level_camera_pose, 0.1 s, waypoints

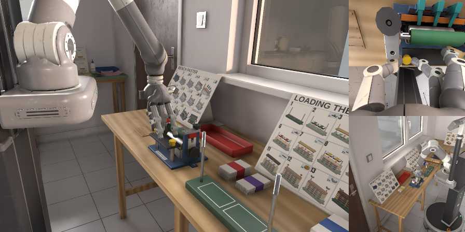R -64 361 921, 3 100 -6, 49 -6 -87, 19, tips 0 -22 175, 30 94 176, 0 20 178, -30 94 177. Base. Camera 463, 0 32 95, 100 -2 0
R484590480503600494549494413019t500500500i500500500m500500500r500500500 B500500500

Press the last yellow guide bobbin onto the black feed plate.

R484589480503600494549494413025t500496500m500504500
